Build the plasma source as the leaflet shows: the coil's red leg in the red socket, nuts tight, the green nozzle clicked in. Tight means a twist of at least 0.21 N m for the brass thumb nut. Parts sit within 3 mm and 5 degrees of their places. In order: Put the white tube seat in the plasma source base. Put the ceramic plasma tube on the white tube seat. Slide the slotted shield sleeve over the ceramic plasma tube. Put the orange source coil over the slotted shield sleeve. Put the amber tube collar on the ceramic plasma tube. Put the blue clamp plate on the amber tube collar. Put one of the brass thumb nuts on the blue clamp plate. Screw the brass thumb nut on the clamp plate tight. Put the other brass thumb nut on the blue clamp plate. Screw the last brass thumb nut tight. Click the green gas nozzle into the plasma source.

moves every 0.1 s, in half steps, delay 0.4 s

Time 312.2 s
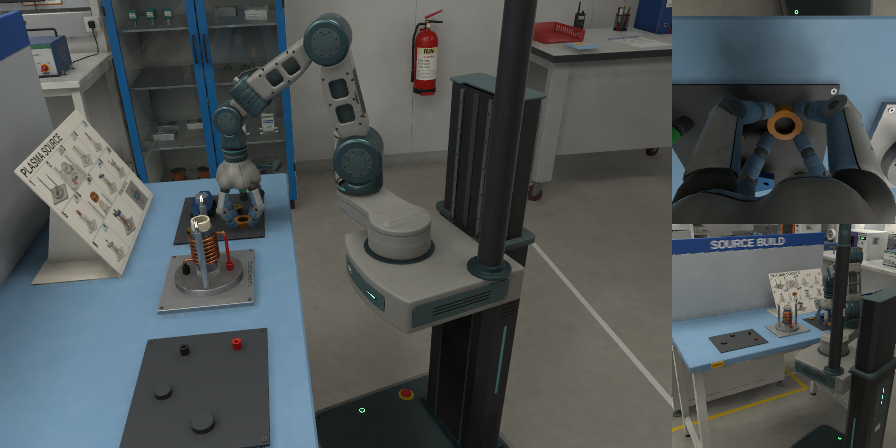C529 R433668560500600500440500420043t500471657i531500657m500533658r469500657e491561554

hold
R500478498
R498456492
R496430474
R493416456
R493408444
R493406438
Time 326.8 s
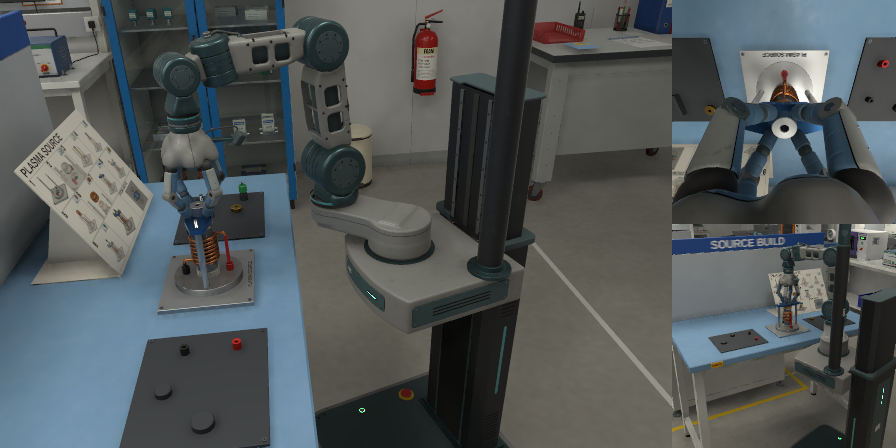C529 R425629498500600500440500420035t500474657i527500658m500527658r473500657e487559534

R500472500
R498448504
R496428510
R487438532500490500500t500501500i497500499m500497499r503500499
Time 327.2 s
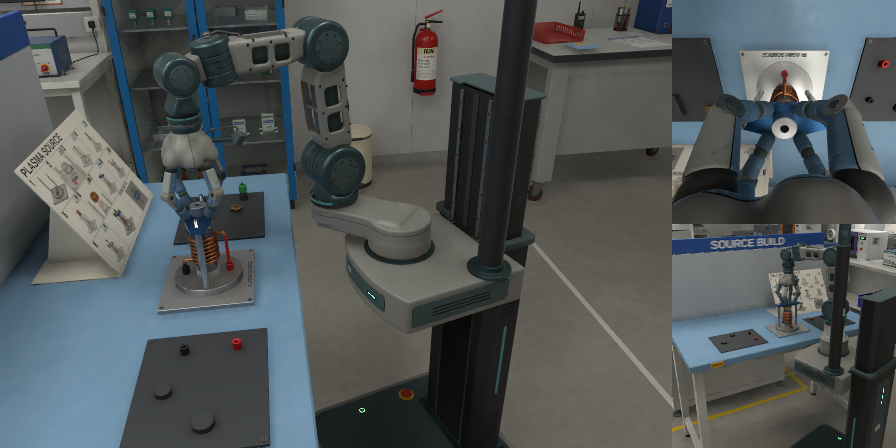C529 R425629498500600500440500420045t500468657i532500658m500532658r468500657e487559534

R473476562500472500500t500505498i491500497m500491497r509500497
R463516583500460500500t500502499i496500499m500496499r503500499
R462538589500458500500t500505498i491500497m500492497r508500497
R463546585502462500500t500499501i500500501m500500501r499500501
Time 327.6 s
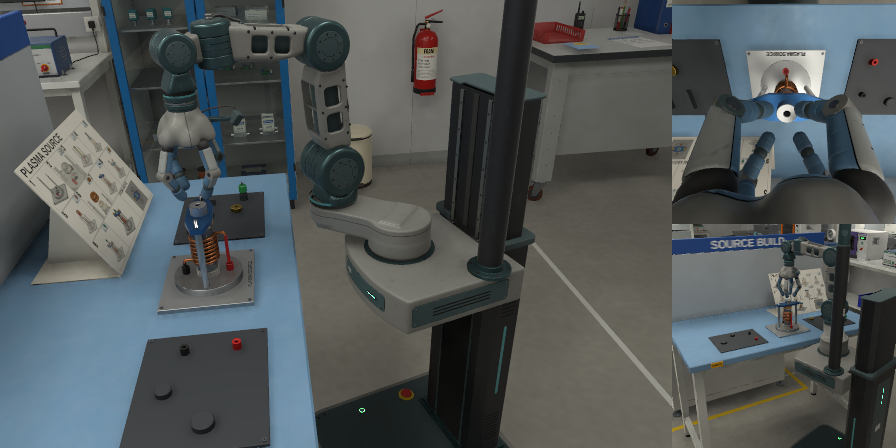C529 R424617499500600500440500420045t500468657i532500658m500532658r468500657e487559534

R465550585502464500500t500503499i495500498m500495498r505500498
R463552585500464502500t500496501i505500502m500505502r495500502
R463552585500464502500t500498501i505500502
R465552581500464502500
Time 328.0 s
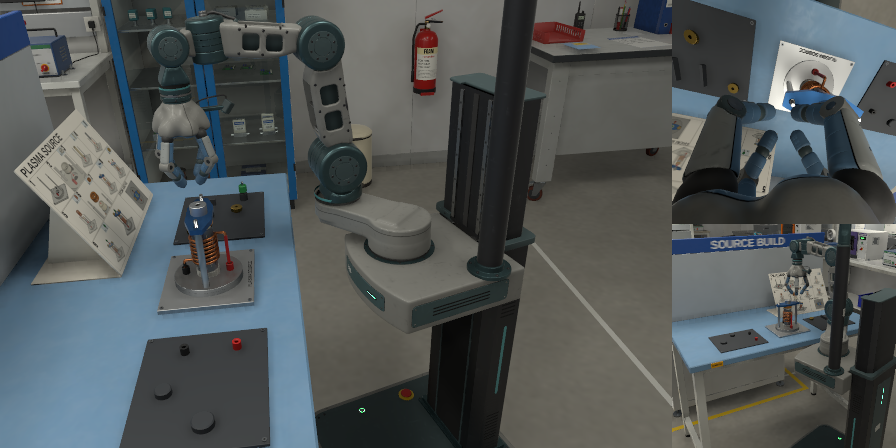C529 R417621516500600499464500407033t500473656i524500655m500525655r475500655e486559538

R465558579502462502500t500500501i503500501
R469568569502468502500r499500501
R477582552502478502500
R487590532500488502500
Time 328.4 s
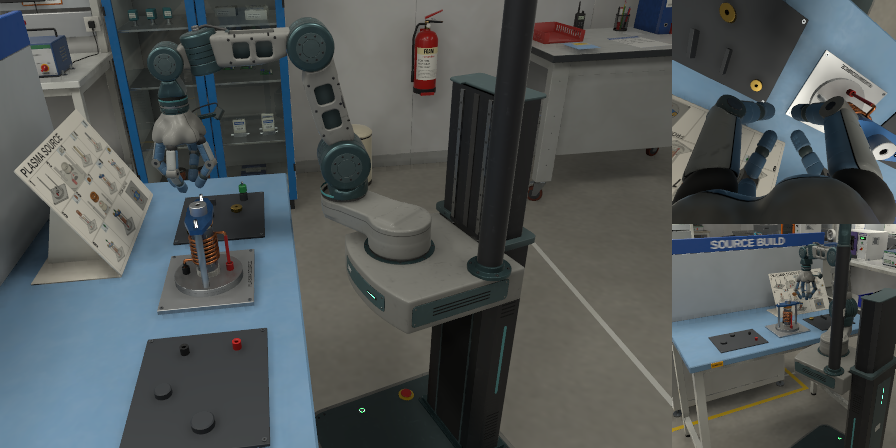C529 R410632534500600499490499401039t500470657i527500657m500528657r472500656e482561543

R494592514
R498580504
R500558498
R500532498
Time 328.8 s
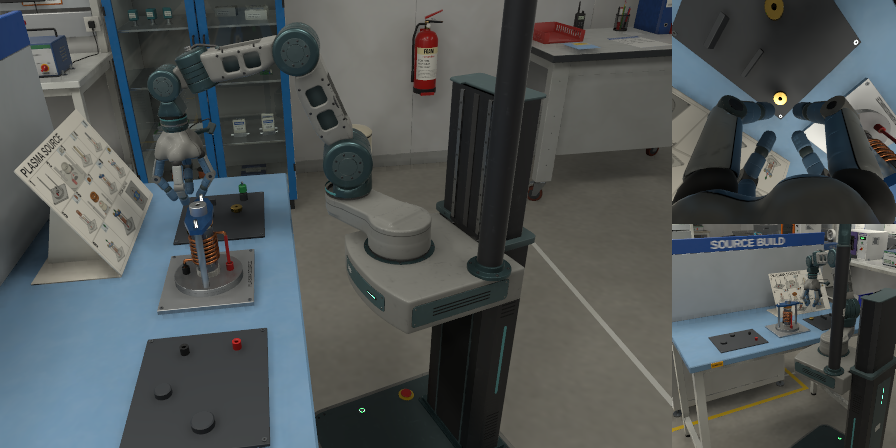C529 R404647547500600500510500401040t500470657i529500657m500529657r470500657e475564547

R502512500
R500504500
hold
hold
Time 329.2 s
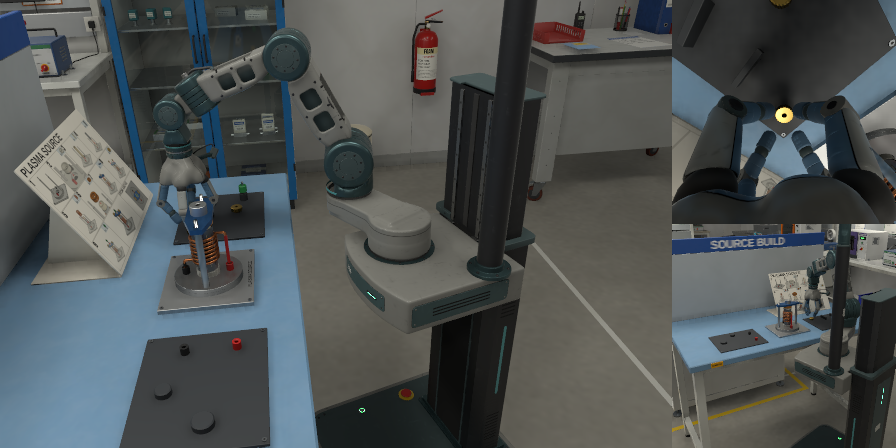C529 R404662548500600500511500401040t500470657i529500657m500529657r470500658e470566548

R500512500
R500524500
R500528500
R500524498
R502514498
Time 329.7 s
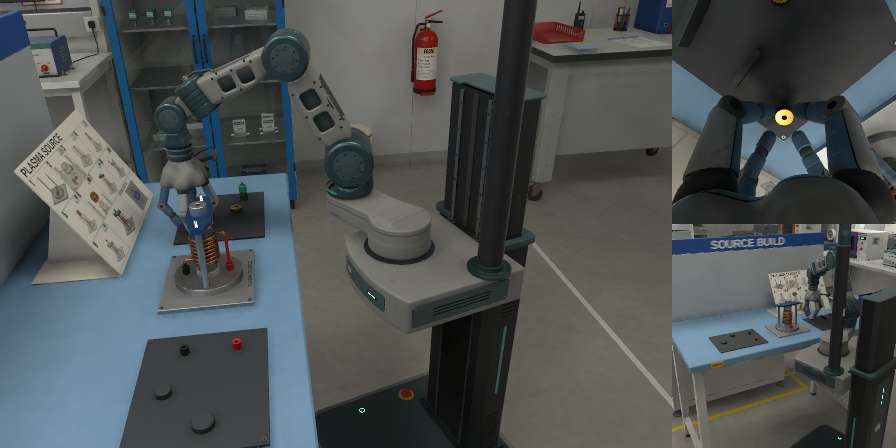C529 R404663548500600500511500401040t500470657i529500657m500529657r470500658e469567548

hold
hold
Rt500505500i495500500m500496500r505500500
hold
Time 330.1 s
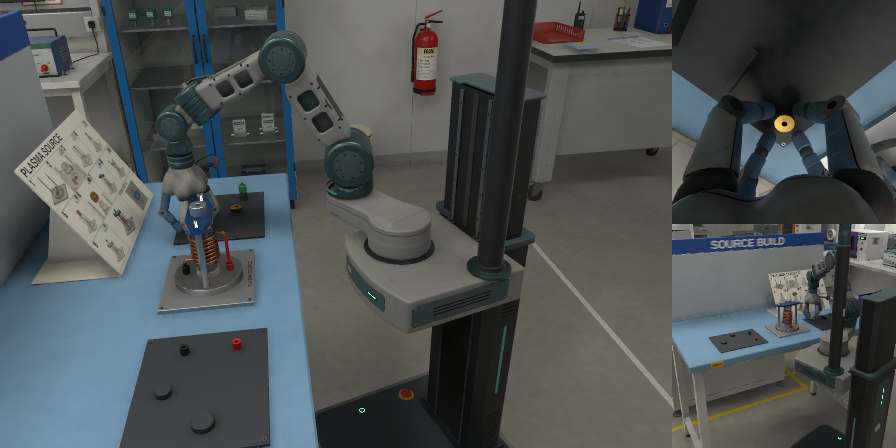C529 R404668548500600500511500401040t500470657i529500657m500529657r470500658e467568548

Rt500505500i495500500m500496500r505500500
Rt500505500i495500500m500496500r505500500
Rt500505500i495500500m500496500r505500500
Rt500505500i495500500m500496500r505500500
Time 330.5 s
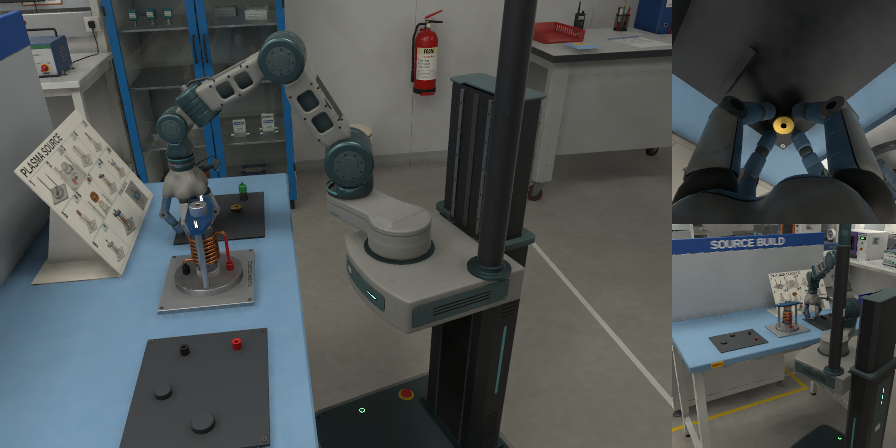C529 R404668548500600500511500401036t500473657i527500658m500528657r472500658e467568548

R500500500t500501499i498500499m500499500r502500499
Rt500505497i493500496m500494497r507500496
Rt500508495i487500493m500488494r513500493
Rt500511495i484500492m500485493r516500492
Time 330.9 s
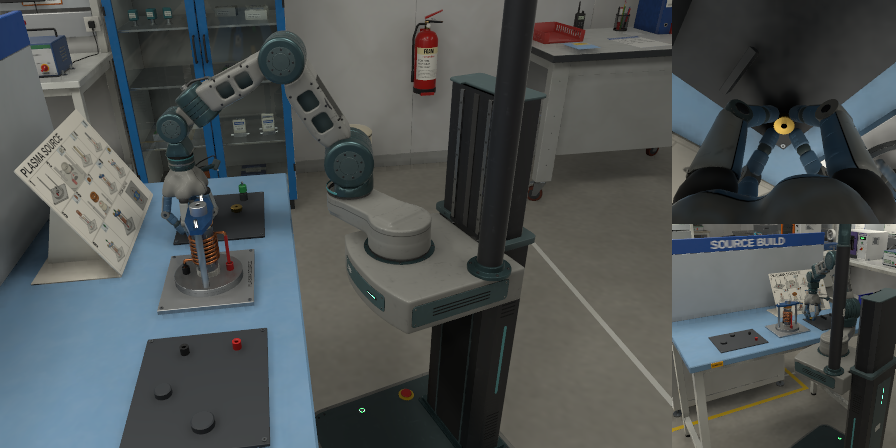C529 R404668548499600500511500401027t500478658i523500658m500523658r477500658e467568548

Rt500510496
hold
hold
R500482500
R500462498
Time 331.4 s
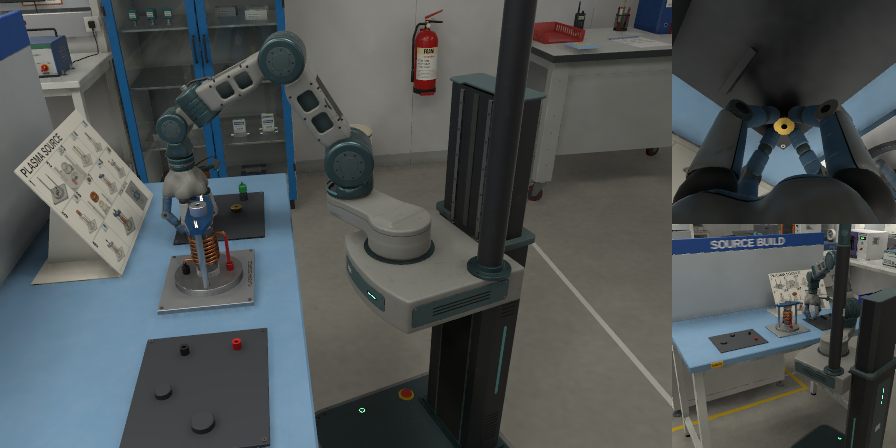C529 R404668548500600500511500401024t500479657i521500657m500522657r478500657e467568548

R506438490500498500500
R512422480500494498500
R517414466502480498500
R523416454500468500500
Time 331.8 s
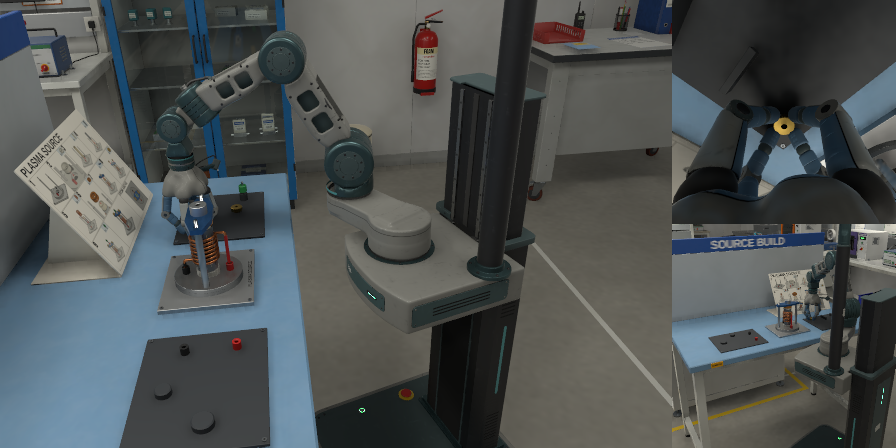C529 R404667548500600500511500401024t500479657i521500657m500522657r478500657e468568548

R529422443500462500500
R533426441500462498500
R535426437500462498500
R533426435500464498500
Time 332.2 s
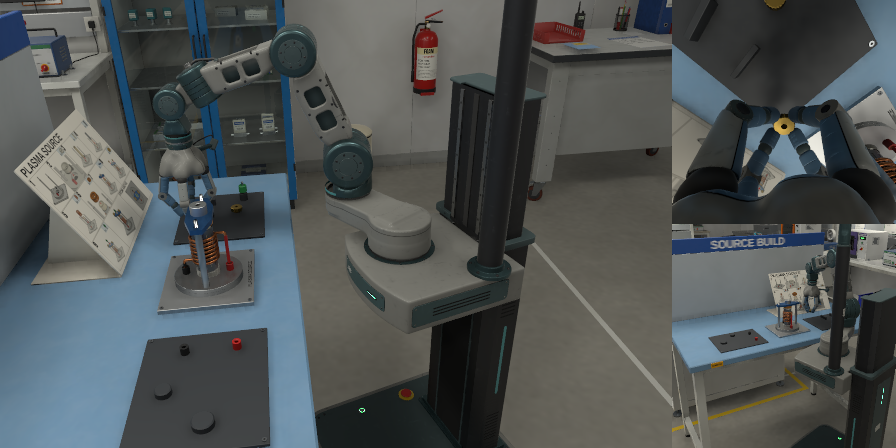C529 R406652544500600500517500401024t500479657i521500657m500522657r478500657e475564546

R535428437500468498500
R533432437500470498500
R533436437500468498500
R531446441500466500500
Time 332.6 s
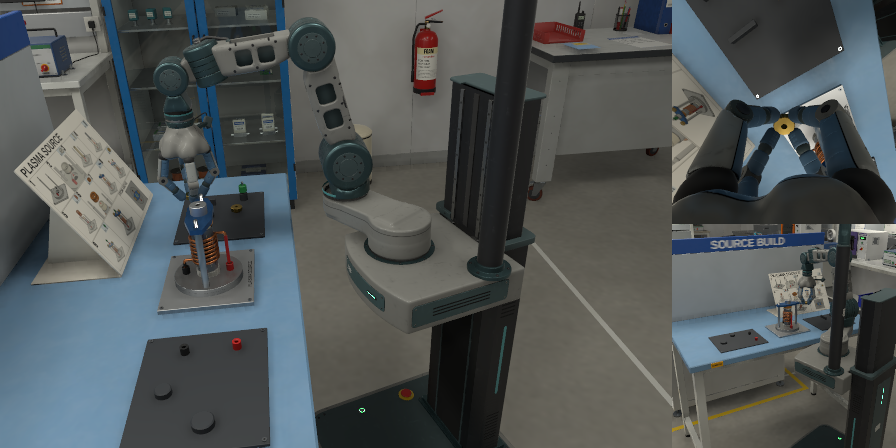C529 R412636532499600500543500410024t500479657i521500657m500522657r478500657e483561543

R523470456500468500500
R515490470500474498500
R508500486500486498500
hold
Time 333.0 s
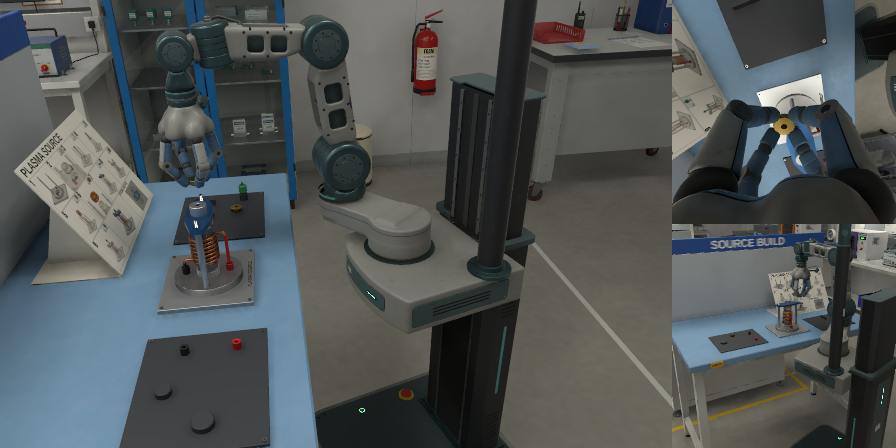C529 R420621519500600500562500422024t500479657i521500657m500522657r478500657e488559541

hold
hold
hold
R498514500
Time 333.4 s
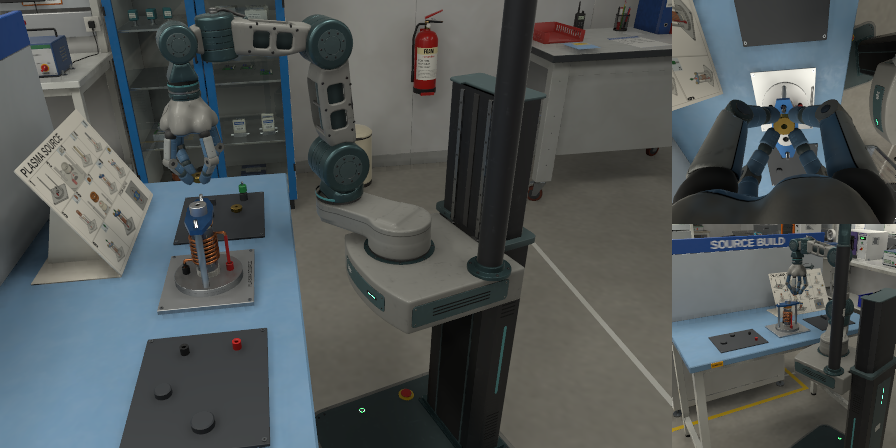C529 R423618512500600500576500435024t500479657i521500657m500522657r478500657e489559540

R496530502
R498534502
R500526500
R502520500
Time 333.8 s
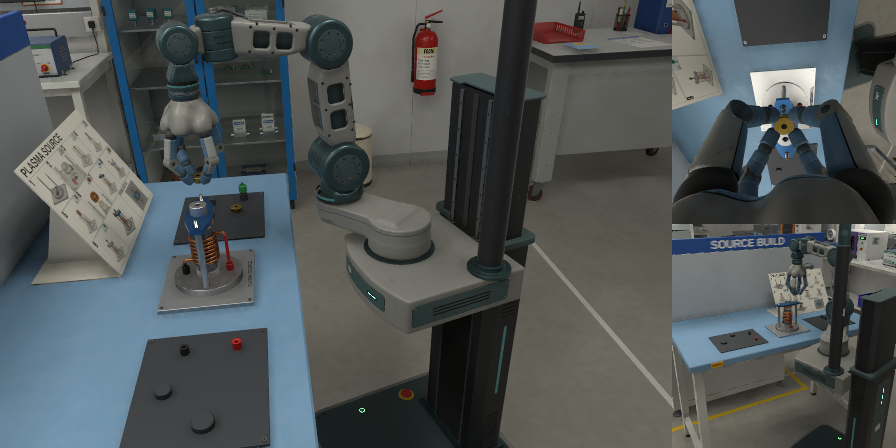C529 R423618512500600500576500434024t500479657i521500657m500522657r478500657e489559540

R500516500
R500516500e496502508
R500516500
hold
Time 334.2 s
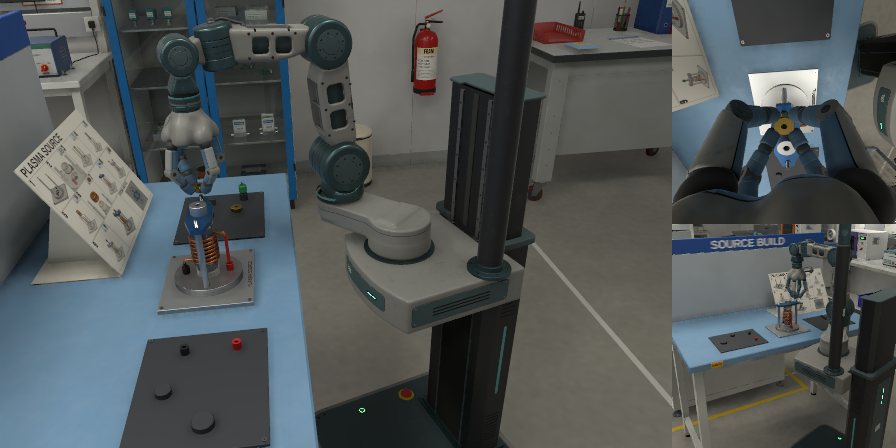C529 R423624512500600500576500434024t500479657i521500657m500522657r478500657e489559540

hold
hold
R498502500500542500500t500508496i487500494r513500494
R500502500500586500500t500507497i488500495m500488494r512500495
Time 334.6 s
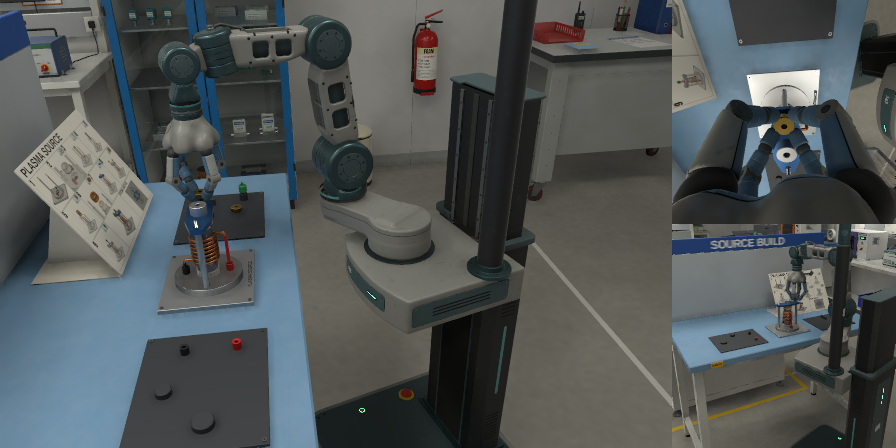C529 R423627512500600500575500434024t500479657i521500657m500522657r478500657e489559541

R500502500500606500500r511500495
R500502500500608500500i489500495m500489495
R500502500500606500500t500507497
R500502500500606500500
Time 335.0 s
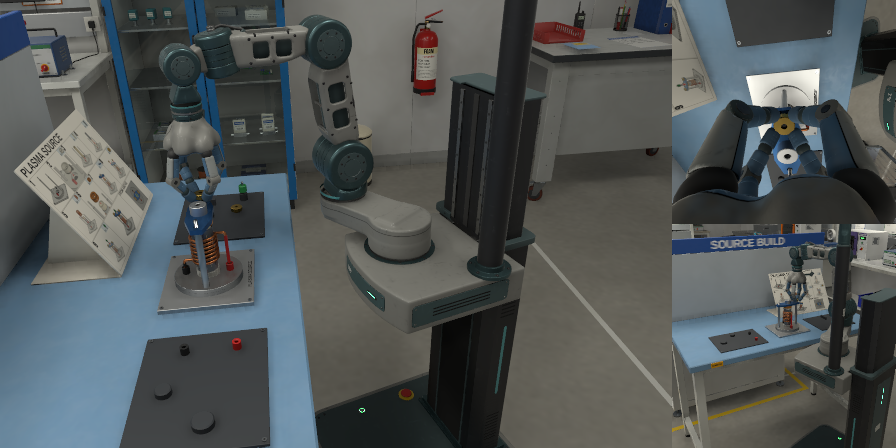C529 R423628512500600500568500427024t500479657i521500657m500522657r478500657e489559541

R500502500500608500500
R500502500500608500500
R500502500500606500500
R500502500500606498500e498500498
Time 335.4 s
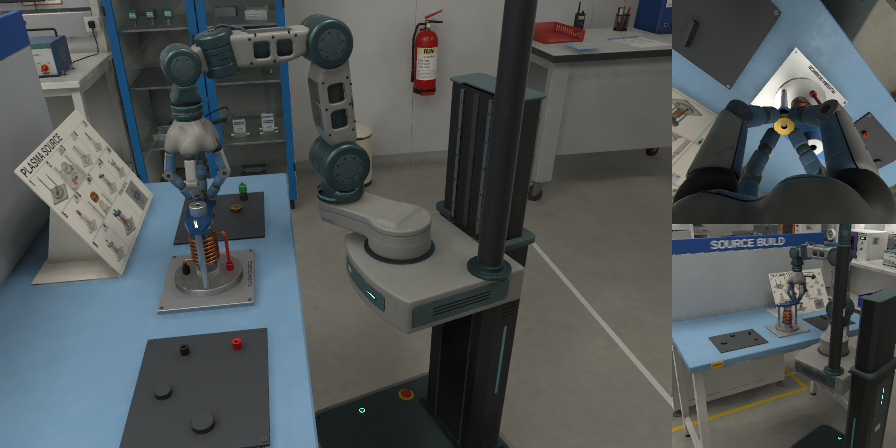C529 R423628512500600500498500400024t500479657i522500657m500522657r478500657e490559540

R500502500500606498500
R500502500500606500500
R500502500500608500500
R500500500500608500500
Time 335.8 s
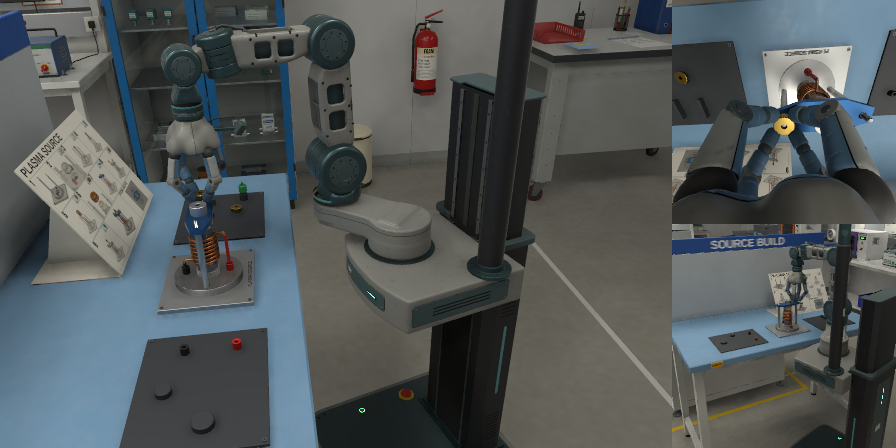C529 R423628512499600500428499430024t500479657i522500657m500522657r478500657e491559538

R500502500500606500500
R500502500500606500500
R498500500500606500500e502500492
R498502500500606500500
